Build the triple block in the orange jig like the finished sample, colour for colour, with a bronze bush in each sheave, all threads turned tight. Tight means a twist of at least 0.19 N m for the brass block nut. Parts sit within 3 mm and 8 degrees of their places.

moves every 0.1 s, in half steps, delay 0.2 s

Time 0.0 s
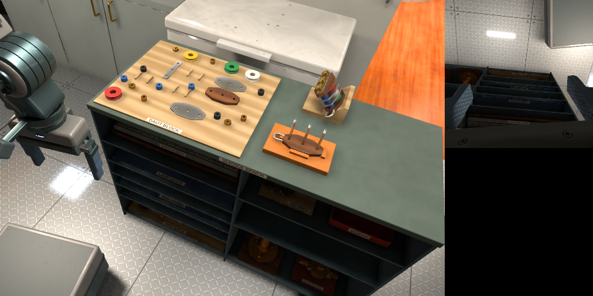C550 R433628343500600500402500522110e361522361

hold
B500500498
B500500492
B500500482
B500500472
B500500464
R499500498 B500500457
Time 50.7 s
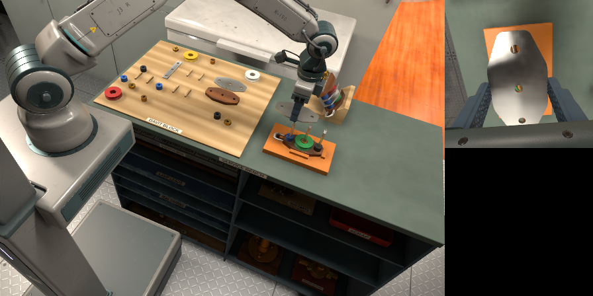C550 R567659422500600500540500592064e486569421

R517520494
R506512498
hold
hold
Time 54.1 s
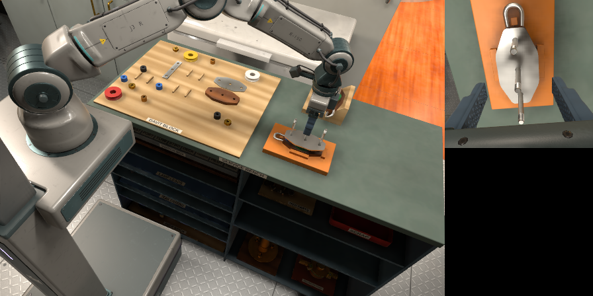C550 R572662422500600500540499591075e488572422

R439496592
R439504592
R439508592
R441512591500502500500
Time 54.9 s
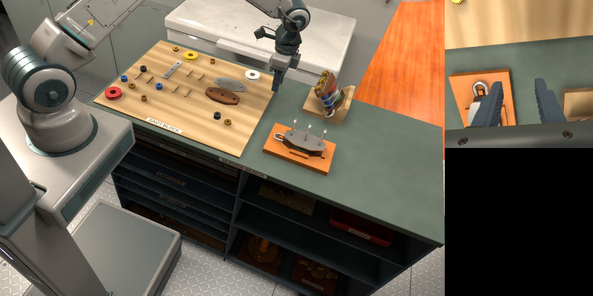C550 R547660458500600500541500591036e469563442

R440524589
R440522589e460516547
R441522591
R441524591
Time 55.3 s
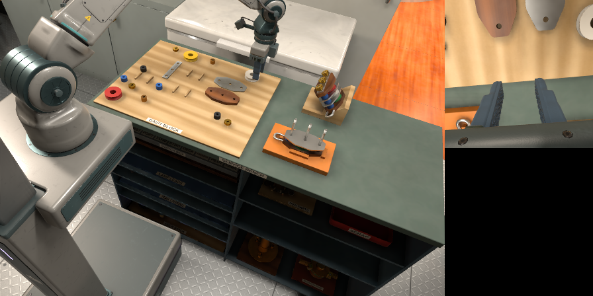C550 R534665477500600500541500591036e461565451

R440524589
R440524589
R441524591
R440526589
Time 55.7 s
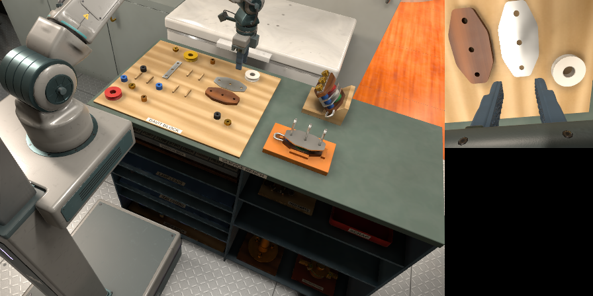C550 R521670497500600500541500591036e453570460

R442530589
R443534586
R448540578
R457542566
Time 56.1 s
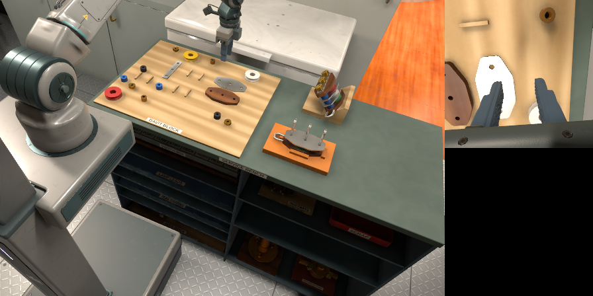C550 R508676516500600500541500591036e447578468

R470538546
R481528529
R492514512
hold
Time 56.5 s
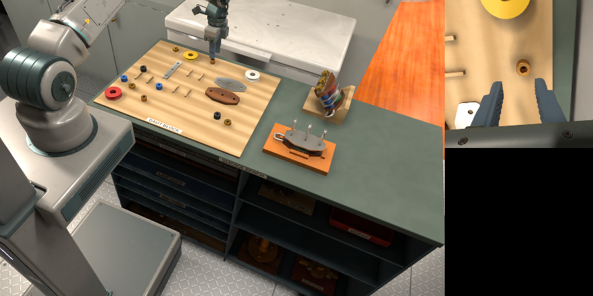C550 R500684528500600499541501591036e444588472

R500500500
hold
R502502499
R502514499
R500528500
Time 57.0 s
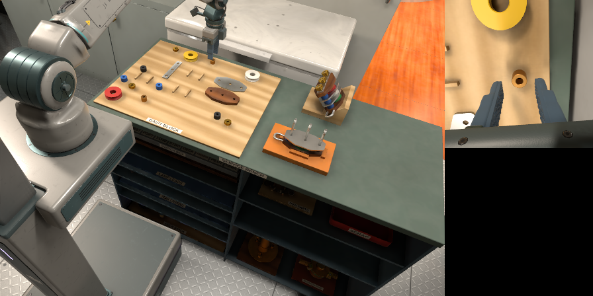C550 R499685529500600500541500591036e444588472

R498532501
R500526500
R500512500
R500504500
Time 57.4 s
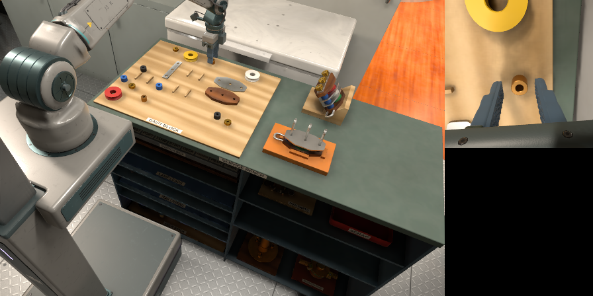C550 R499691529500600500541500591036e445591473

hold
R500500500500500500464
hold
hold
hold
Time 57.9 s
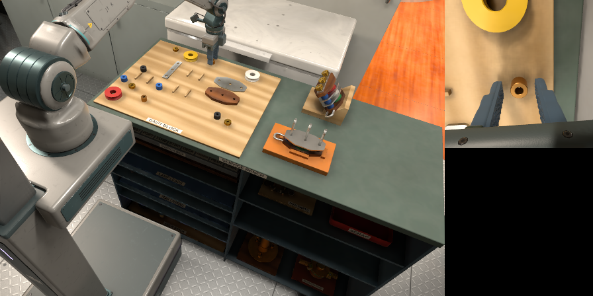C550 R499692529500600500541500591020e445592473

R499490498
R501470497
R513450482
R529438457
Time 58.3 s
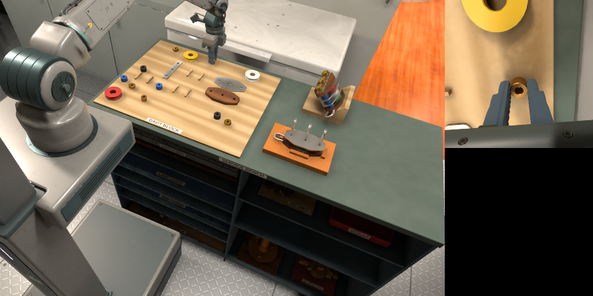C550 R499690529500600500541500591019e445590473

R545442432
R554454417
R558466411e527454468
R560472411e527462468
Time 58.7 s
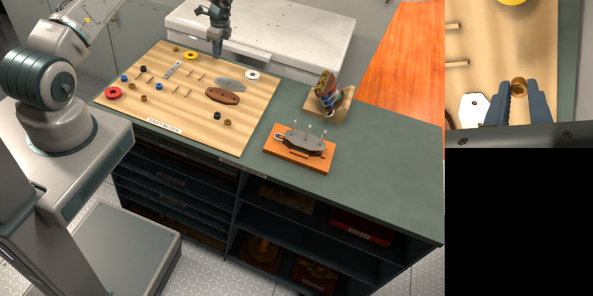C550 R506679519500600500541500591019e448578467

R562476410e530468467
R561478408
R559476409
R559476409
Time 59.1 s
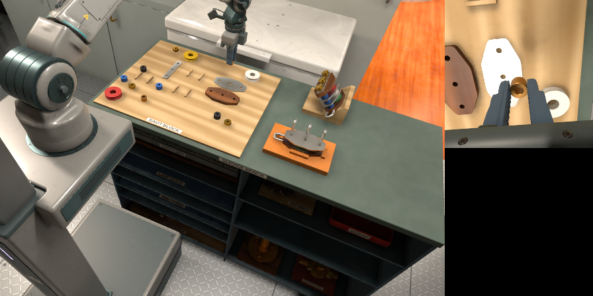C550 R519673500500600500541500591019e454570460

R559476409
R559478409
R559478409
R559476409
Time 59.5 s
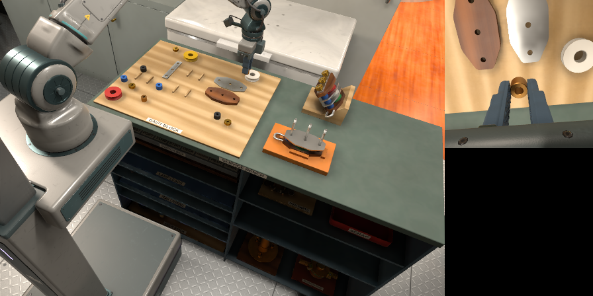C550 R532668480500600500541500591019e462566451

R560476411
R560476411
R559478409
R559478409
